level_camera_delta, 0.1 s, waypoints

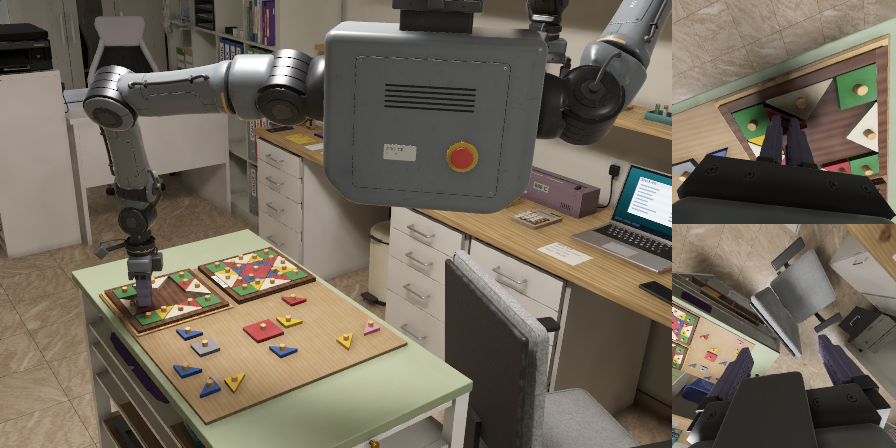R 459 335 1579, 0 100 0, 99 0 -17, 94. L -431 817 1465, 0 100 0, -9 0 100, 11. Base. Camera 866, 1 39 92, 100 -2 0

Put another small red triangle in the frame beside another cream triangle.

R500501500 L497510496500501500489
